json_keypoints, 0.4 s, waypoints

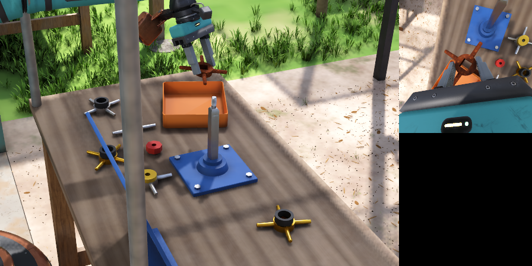R 725 -125 212, 18 -36 -91, -89 -45 0, 47. Camera 103 -1528 951, 34 78 -52, 92 -40 1
{"arm": {"points": [703.2, -81.6, 322.1, 755.3, -109.8, 212.5, 695.0, -140.1, 212.4]}}

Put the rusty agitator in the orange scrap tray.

{"arm": {"points": [759.0, 29.7, 216.4, 790.4, 13.2, 98.5, 736.2, 3.8, 98.3]}}
